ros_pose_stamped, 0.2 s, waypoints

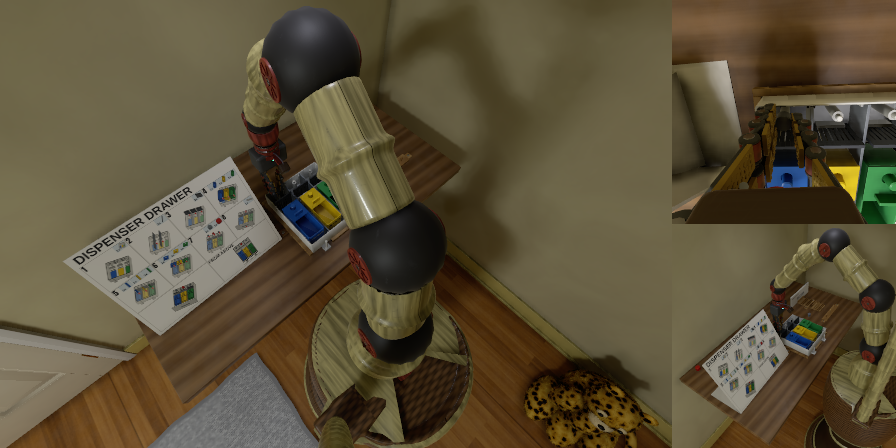R 574 -84 82, 0 5 -100, 0 -100 -5, 18. Base. Camera 26 147 860, 36 -32 -87, -66 -75 0
pose: {position: {x: 0.5738, y: -0.0836, z: 0.0816}, orientation: {x: -1.000, y: -0.002, z: 0.002, w: 0.024}}
gripper: {position: 0.0178}
base: {forward: 0.0000, left: 0.0000, turn_left: 0.000}

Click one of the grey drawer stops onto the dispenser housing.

pose: {position: {x: 0.5750, y: -0.0839, z: 0.0763}, orientation: {x: -0.999, y: -0.001, z: 0.027, w: 0.022}}
gripper: {position: 0.0000}
base: {forward: 0.0001, left: 0.0001, turn_left: 0.000}
